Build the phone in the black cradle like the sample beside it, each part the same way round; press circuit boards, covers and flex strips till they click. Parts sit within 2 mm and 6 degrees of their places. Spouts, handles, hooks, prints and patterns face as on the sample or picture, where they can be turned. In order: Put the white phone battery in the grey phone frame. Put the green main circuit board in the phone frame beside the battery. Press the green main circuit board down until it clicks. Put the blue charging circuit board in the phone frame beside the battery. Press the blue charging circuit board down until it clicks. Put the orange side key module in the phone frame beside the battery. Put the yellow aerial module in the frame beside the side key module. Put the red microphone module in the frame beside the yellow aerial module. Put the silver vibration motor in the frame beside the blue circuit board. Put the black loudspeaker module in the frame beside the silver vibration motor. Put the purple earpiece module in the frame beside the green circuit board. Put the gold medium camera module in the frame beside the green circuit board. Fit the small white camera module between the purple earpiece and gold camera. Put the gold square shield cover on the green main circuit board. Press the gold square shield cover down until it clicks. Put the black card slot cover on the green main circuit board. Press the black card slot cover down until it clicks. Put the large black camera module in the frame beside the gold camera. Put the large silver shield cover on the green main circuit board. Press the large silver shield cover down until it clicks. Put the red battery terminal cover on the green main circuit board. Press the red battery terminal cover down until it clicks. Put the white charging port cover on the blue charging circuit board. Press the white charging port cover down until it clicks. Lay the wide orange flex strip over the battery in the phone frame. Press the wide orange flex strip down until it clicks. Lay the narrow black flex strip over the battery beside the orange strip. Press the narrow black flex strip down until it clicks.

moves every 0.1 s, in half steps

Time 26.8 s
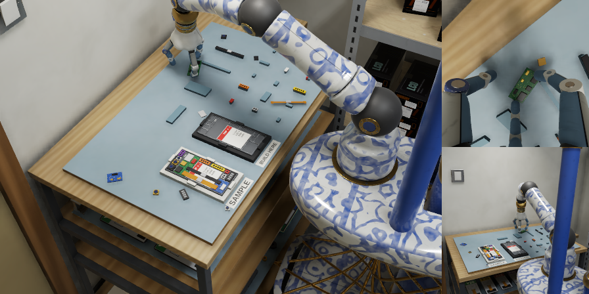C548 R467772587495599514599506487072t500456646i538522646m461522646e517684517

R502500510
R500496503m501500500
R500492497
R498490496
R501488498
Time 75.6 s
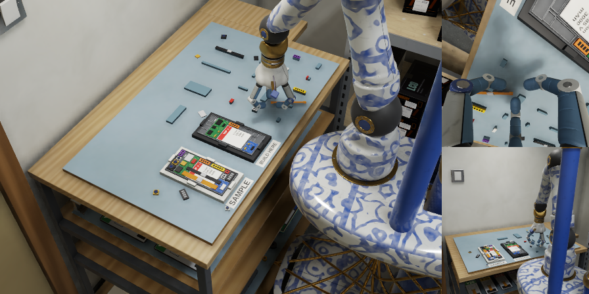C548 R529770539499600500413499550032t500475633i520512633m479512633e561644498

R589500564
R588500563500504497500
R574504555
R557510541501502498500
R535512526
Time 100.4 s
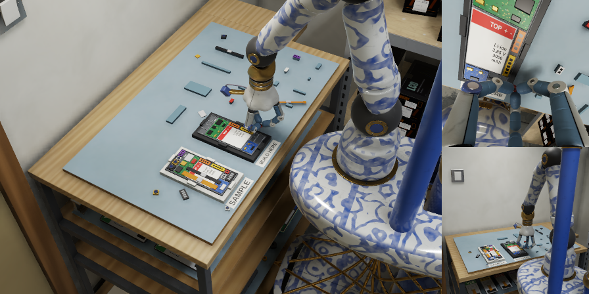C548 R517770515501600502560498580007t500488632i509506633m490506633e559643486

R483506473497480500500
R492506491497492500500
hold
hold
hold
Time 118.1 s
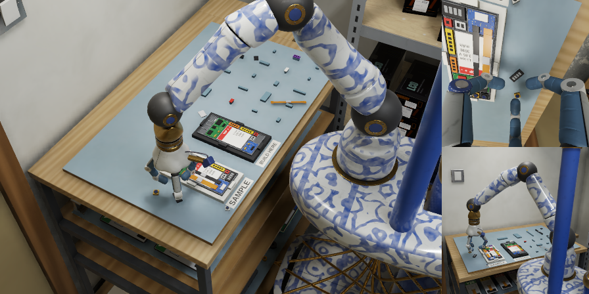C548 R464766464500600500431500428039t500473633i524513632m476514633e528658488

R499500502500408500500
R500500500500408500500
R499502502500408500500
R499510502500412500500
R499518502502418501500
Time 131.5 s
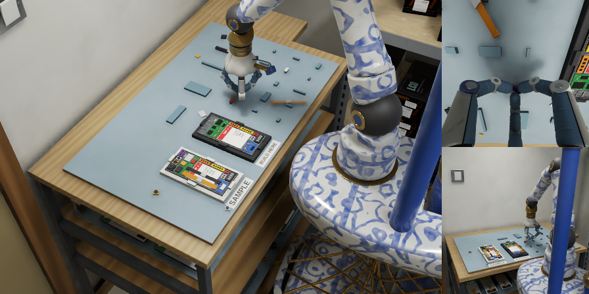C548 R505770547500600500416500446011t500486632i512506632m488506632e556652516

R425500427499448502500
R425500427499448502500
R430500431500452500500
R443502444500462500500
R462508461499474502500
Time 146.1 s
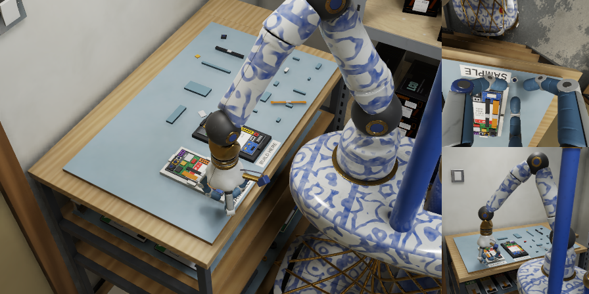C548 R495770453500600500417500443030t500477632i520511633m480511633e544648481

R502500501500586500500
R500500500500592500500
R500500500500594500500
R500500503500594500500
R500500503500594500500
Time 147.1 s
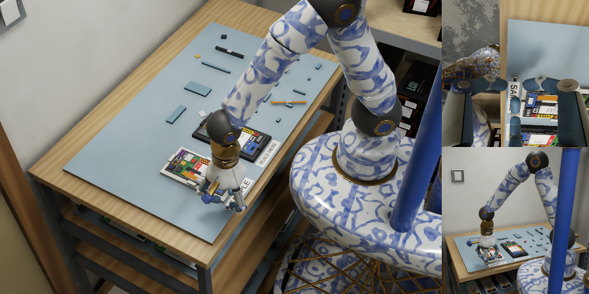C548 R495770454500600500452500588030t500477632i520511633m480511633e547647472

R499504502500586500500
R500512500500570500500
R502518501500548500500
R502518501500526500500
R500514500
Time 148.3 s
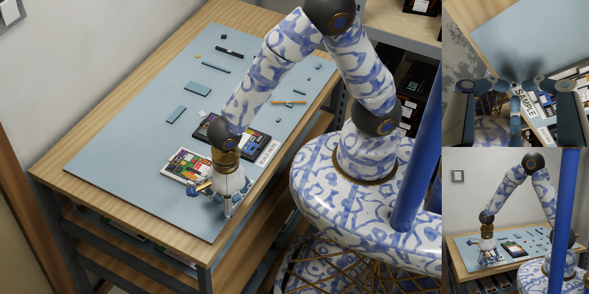C548 R495775454500600500497500600020t500483632i516509633m484509633e544648469

R500514500t500500499i499499499m501499499
R502512501t500502500i496498500m504498500
R502508501t500504501i496498501m504498501
Rt500504500i496498500m504498500
R500500500t500500499i499500500m501500500
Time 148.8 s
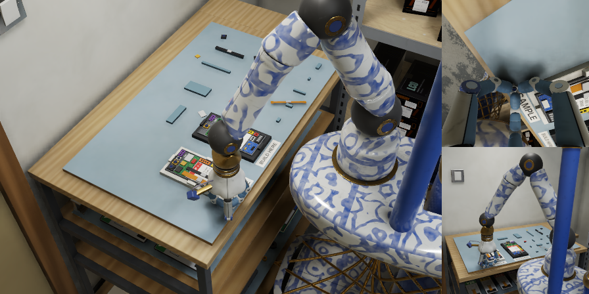C548 R495777454499600501497499600010t500486632i511506633m489506633e543649468

Rt500501499i498499499m502499499
hold
hold
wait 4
R500490500t500501500i498499499m501499499
R500482500500498500500
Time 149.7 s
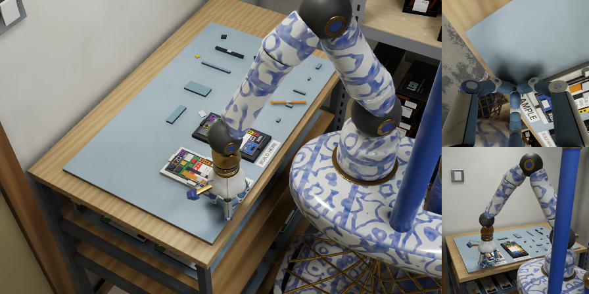C548 R495777454499600501497499600008t500487632i510506632m490506632e543649468

R499472504500496500500m502499499
R498470512500490500500
R496474527500472500500
R494482546500450500500
R490490564500432500500
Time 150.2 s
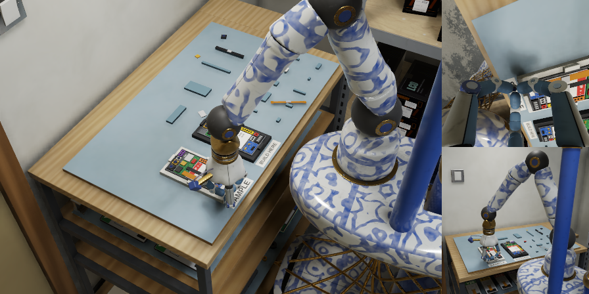C548 R494770460499600501477499597008t500487632i510506632m490506632e548647473

R488496575500422500500
R487500580500414500500e494502549
R487500580500414500500
R486500581502412501500
R486500581502412501500
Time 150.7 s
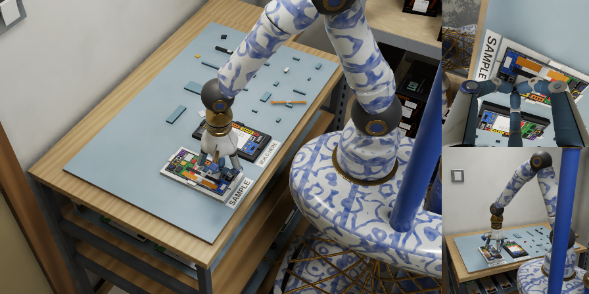C548 R491770480499600500417499556008t500487632i510506632m490506632e547647484

R487500582503412500500
R489500581503414500500
R486500581500412500500
R487500580500414500500
R486500581503414500500
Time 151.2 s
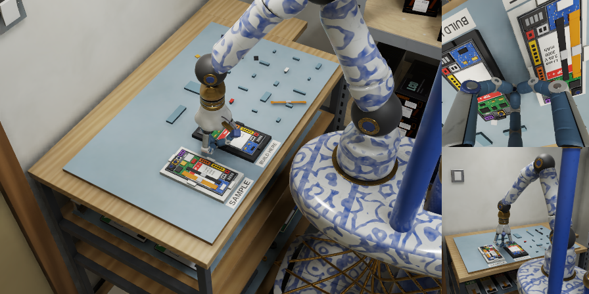C548 R487770501499600499402499481008t500487632i510506632m490506632e545649497

R486500581503412500500
R487500580500414500500
R489500574500420500500
R492502558502438501500
R493504541502456501500
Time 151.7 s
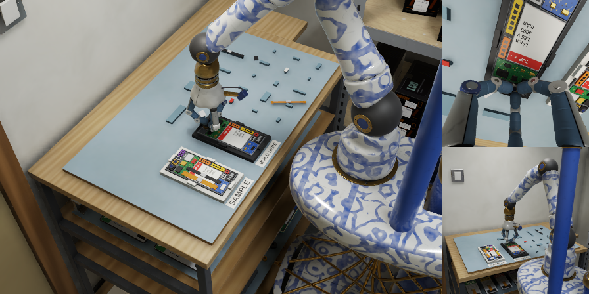C548 R484770520500600499438499421008t500487632i510506632m490506632e545654510

R496506520503476500500
R498506509502490501500
hold
R500500500500500500500
hold
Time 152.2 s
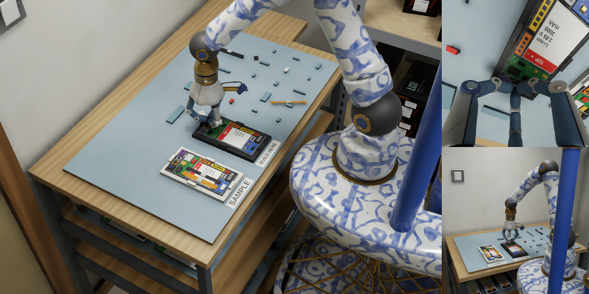C548 R484771523499600500447499415008t500487632i510506632m490506632e544655512

hold
R501502498
R501504498
R501506498
R501508498
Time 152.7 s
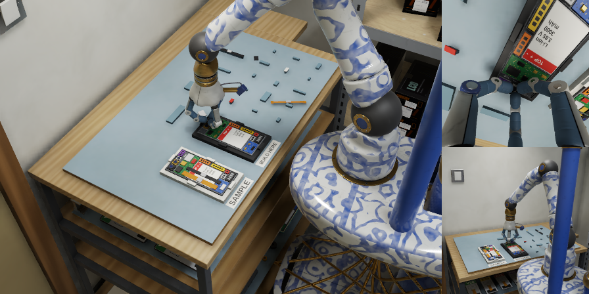C548 R484772523500600500447500415008t500487632i510506632m490506632e544655512

R501508498
R500506500
hold
hold
hold
hold
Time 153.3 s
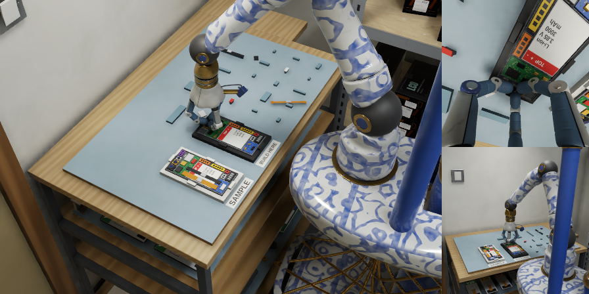C548 R484773523500600500447500415008t500487632i510506632m490506632e543656512

Ri499500500m501500500
Rt500499500i499500500m501500500
Ri501500500m499500500
Rt500498500i502501500m498501500
Rt500497500i504502500m496502500
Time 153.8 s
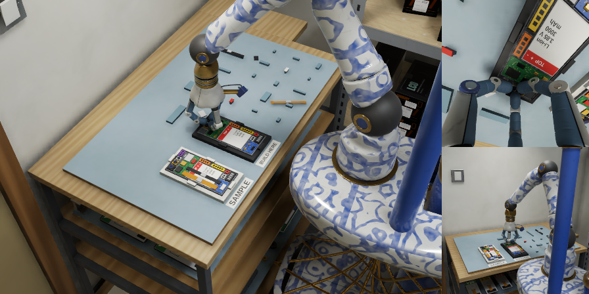C548 R484773523500600500447500415011t500485632i511506632m489506632e543656512

Rt500496500i504503500m496503500
Rt500491500i508505500m492505500
Ri508505500m492505500
hold
hold
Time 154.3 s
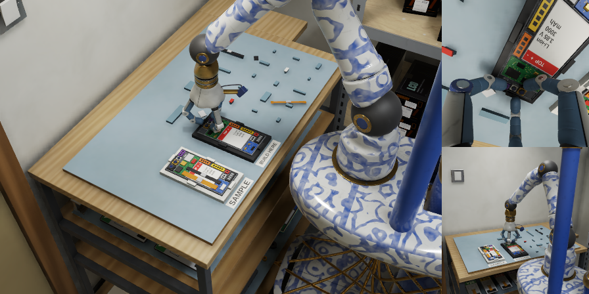C548 R484773523500600500447500415032t500476632i521512632m480512632e543656512

hold
hold
R500496500
R500490500
R500486503
R499484507
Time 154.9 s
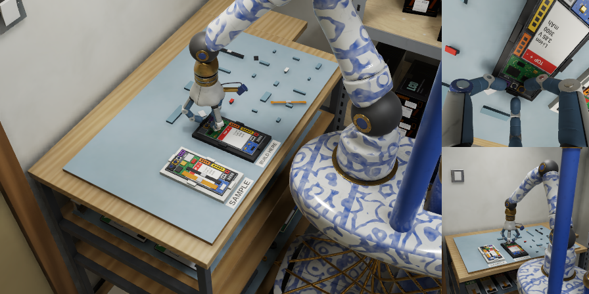C548 R484771523500600500447500415033t500476632i521512632m479512632e544655512

R497486523498502499500
R494494546498506499500
R491500572500510500500
R488500591500512500500
R488500601500512500500
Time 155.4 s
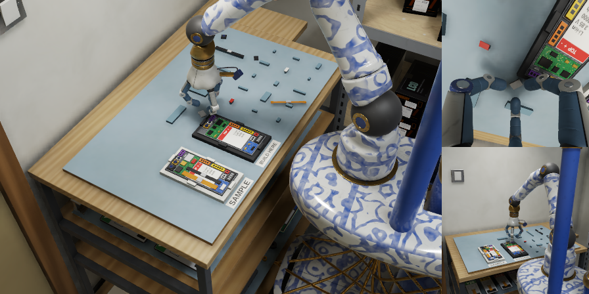C548 R482770539500600499441499419033t500476632i521512632m479512632e544658518

R487500605502512501500
R487500605503512500500
R488500604503512500500
R485500604500512500500
R487500605502514501500
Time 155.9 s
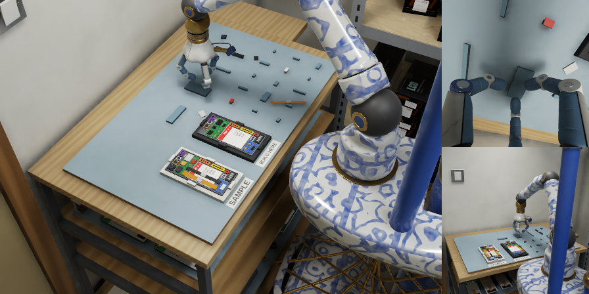C548 R478770567501600499433500426033t500476632i521512632m479512632e541669529

R487500605502514501500
R487500602502512501500
R487502602502512501500
R487504602503512500500
R488510588503510500500
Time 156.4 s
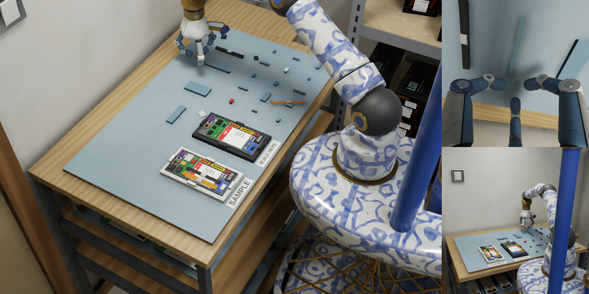C548 R475771593501600499425500434033t500476632i521512632m479512632e535687540

R490520566502508501500
R494522539502506501500
R496518517
R498510506
R499504502
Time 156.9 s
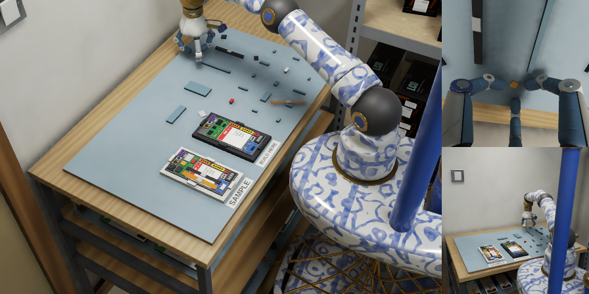C548 R474775601501600500423500436033t500476632i521512632m479512632e530701544

hold
hold
hold
R500502500t500507500i496497500m504497500
R500506500t500512500i491495500m509494500
R500510500t500511500i490494500m510494500
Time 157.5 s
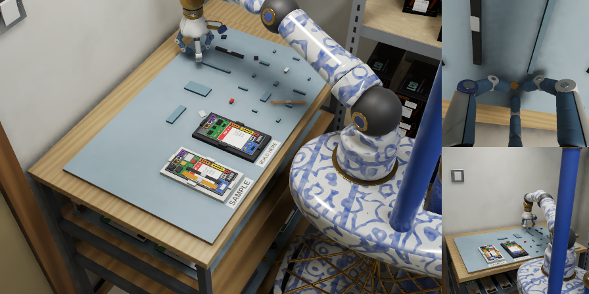C548 R474776601501600500423500436019t500484633i516509633m484509633e530701544

R500510500t500499499i499500499m501500499
R500510500t500499500i499500500m501500500
R500508500i499500500m501500500
Rt500501500
Rt500501500
hold
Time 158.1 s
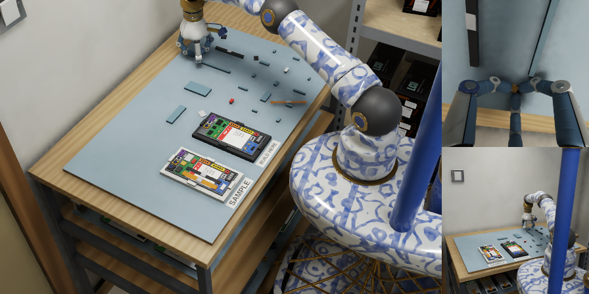C548 R474778601501600500423500436013t500485632i512507632m488507632e530702544

hold
Rt500501500
Ri499499500m501499500
hold
R500498500t500502500m501499500
Rt500501500
hold
Rt500501499i498499499m502499499
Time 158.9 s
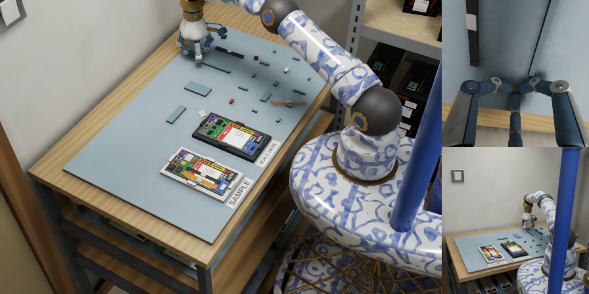C548 R474778601501600500423500436011t500487633i512507632m489507633e530702544

hold
R500498500
R500492500
R500482497
R501472493500502500500
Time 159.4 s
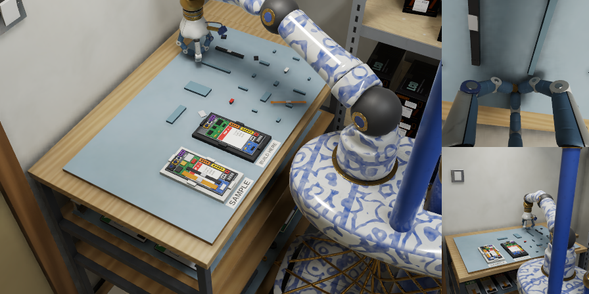C548 R474776601501600500423500436011t500487632i512507632m489507633e530701544

R501466486500506500500
R506470464500516500500
R511476439500526500500
R515486414500538500500
R516494397500544500500e528406456
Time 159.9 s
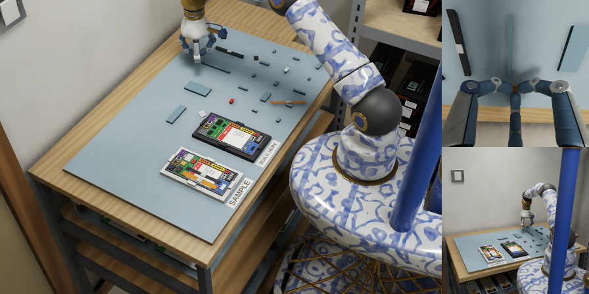C548 R475770589500600500413500452011t500487632i512507632m489507633e535684538

R520500390500548500500
R520500390498548499500
R520500390498548499500
R518500389498548499500
R518500389497548500500
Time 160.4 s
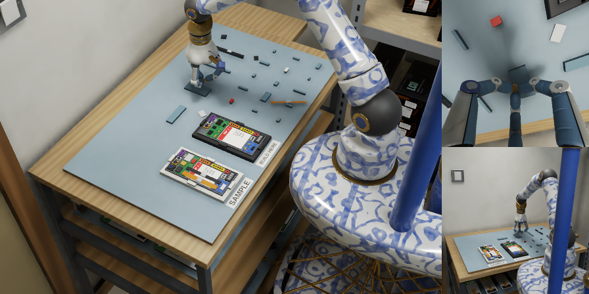C548 R480770560500600501400500493011t500487632i512507632m489507633e539664523

R517500390497546500500
R518500391498548499500
R518500391498548499500
R519500394498546499500
R517500403498542499500
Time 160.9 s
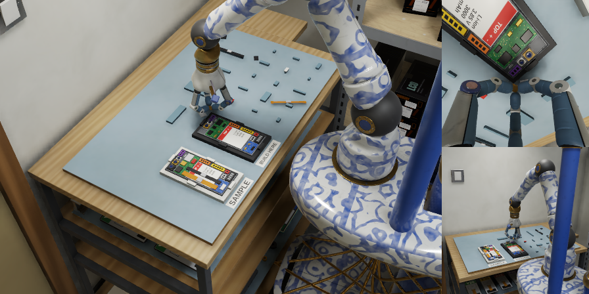C548 R485770532499600501406499535011t500487632i512507632m489507633e542654506

R513502423498534499500
R508504445497526500500
R504506470
R502506488500506500500
R500504497
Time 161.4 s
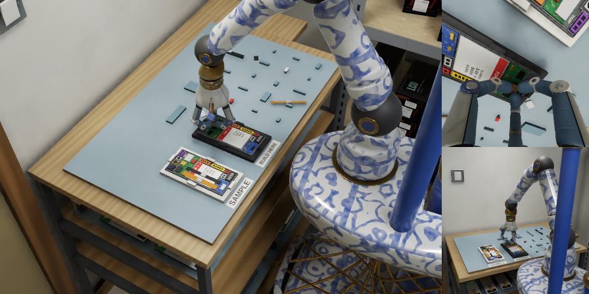C548 R487771519499600501415499553011t500487632i512507632m489507633e543651499

R500502500
hold
hold
R500502500
R500504500
R500506500498498499500
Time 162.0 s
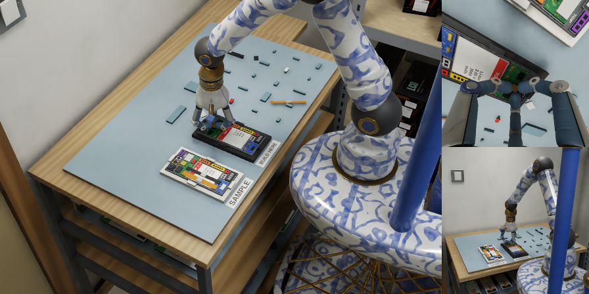C548 R487772519500600501415499553011t500487632i512507632m489507633e542651500

R500506500
R499506502
R500504500
R500502500
hold
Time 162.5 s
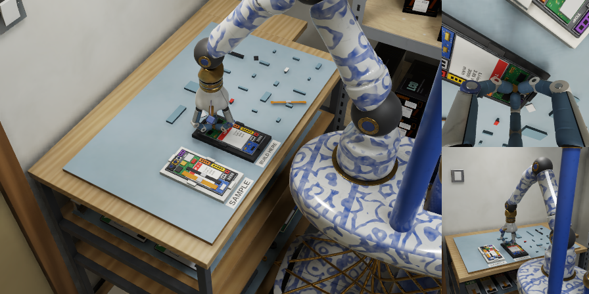C548 R487773519500600500415500552011t500487632i512507632m489507633e541652500

hold
Rt500501500
Rt500501500i499500500m501500500
Rt500499500i501501500m499501500
Rt500498500i502501500m498501500
hold
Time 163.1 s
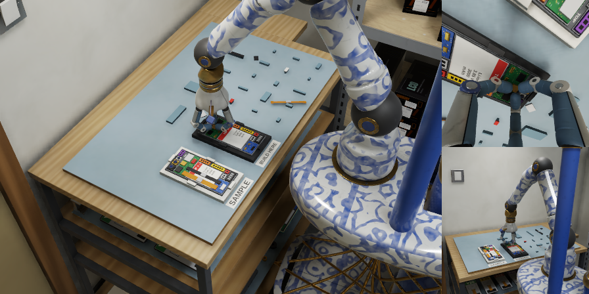C548 R487773519500600500415500552013t500485633i513507632m488507633e541652500

Rt500498500m498501500
R500498500
R500494500
R500492500
hold
hold
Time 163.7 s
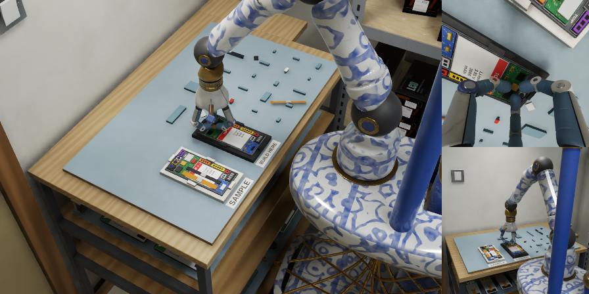C548 R487772519500600500415500552016t500484633i513508633m486508633e542652500

hold
Rt500505500i496497500m504497500
hold
R500502500t500505500i496498500m504497500
R500504500t500505500i495498500m505498500
R500506500t500505500i495498500m505498500
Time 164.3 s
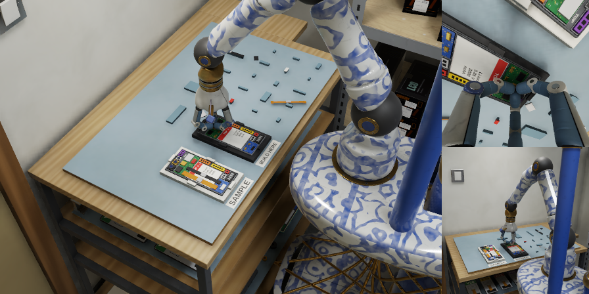C548 R487773519500600500415500552002t500491633i508505633m492505633e541652500

R500508500t500505500i495497500m505498500
R500516500t500500499i499499499m501499499
R502522501t500503498i495497497m505497497
R503528500500500500500t500506496i492495494m508495494
R501530498t500508497i490494494m510495494
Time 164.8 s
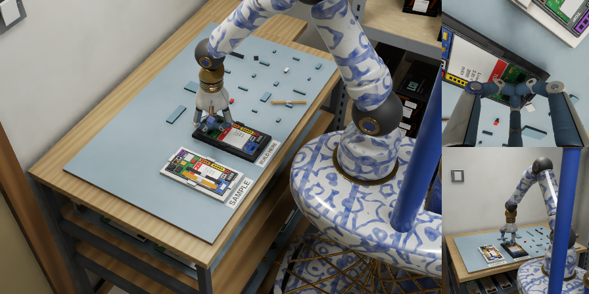C548 R487773519499600501415499552000t500492631i507504631m493504631e541652500

R501530498t500507497
R503528500498500499500
Ri490495495
hold
Ri491495495
R501520498t500499500i496498498m504499498
R501512498t500488502i507504501m493505501
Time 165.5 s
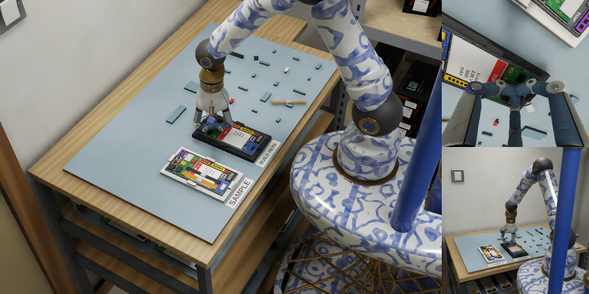C548 R487774519499600501415498552000t500494630i507504630m493503630e541652501

R503500500t500481504i515509502m486509502
R503490500t500480505i517510503m484510503
R501484498t500485503i514509503m486509503
R500484500t500496500i505503501m495503501
R502486504
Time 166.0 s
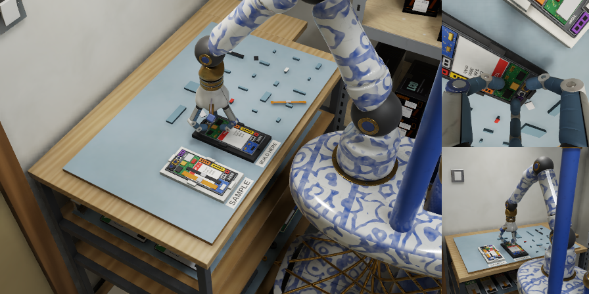C548 R487771519499600500415499552040t500472633i524514633m476514633e543651500

R507490513500498500500i499499500
R515494535500492500500t500501500
R523498560500488500500
R533500583500484500500
R539500595500480500500
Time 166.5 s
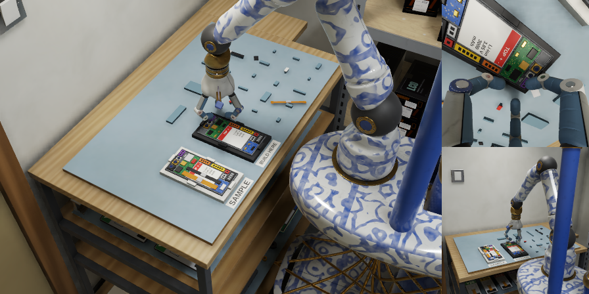C548 R492770531499600500411499545037t500473633i523513633m477513633e546651504

R542500601500480500500
R544500605501480498500
R544500605501478498500
R542502604500478500500
R542500604502480501500
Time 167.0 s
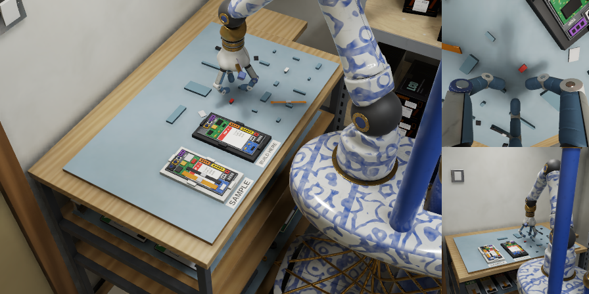C548 R503770557500600499404500527037t500473633i523513633m477513633e550655517

R542500604502480501500
R544500602501478498500
R542502604501478498500
R541504602503480500500
R537506594502482501500
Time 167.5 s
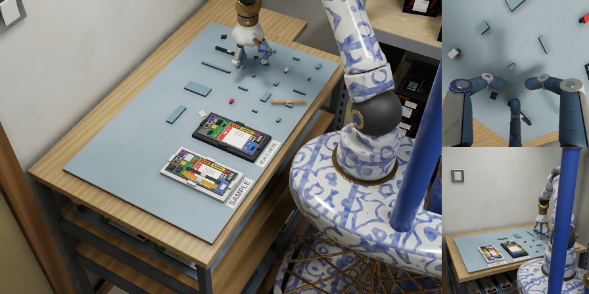C548 R514770584500600499400500509037t500473633i523513633m477513633e554662531

R531514576502486501500
R523522552502490501500
R511520527503494500500
R504516511
hold
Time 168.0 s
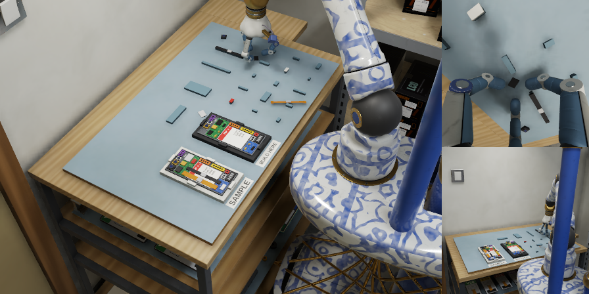C548 R519775597500600500400500500037t500473633i523513633m477513633e556668538

R498504499500500500500
hold
hold
R500502500t500503500i497499500m502499500
R500504500t500508500i493496500m507496500
R500510500t500511500i490494500m510494500
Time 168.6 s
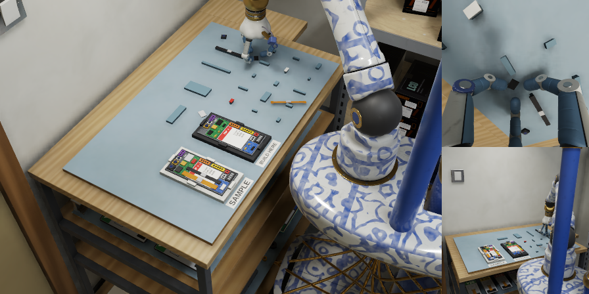C548 R519776597500600500400500500028t500479633i519511633m481511633e556669539

R500512500t500500499i499499499m501499499
R501510498t500499499i499499499m501499499
R501508498t500502500i496498500m504498500
Rt500503501i496498501m504498501
Rt500504500i496498500m504498500
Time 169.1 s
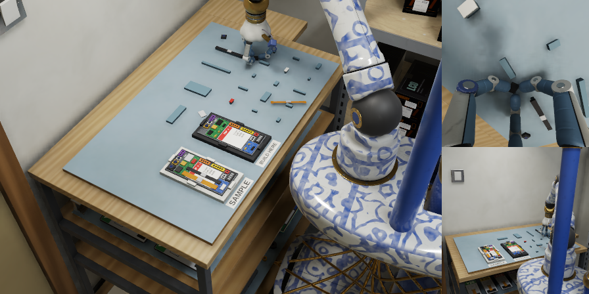C548 R519778596500600500400500500017t500483633i513508633m486508633e556670539

Rt500501499i499499499m501499499
Rt500501499i499499499m501499499
hold
hold
R500498500
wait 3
R500492500t500501500i498499499m502499499
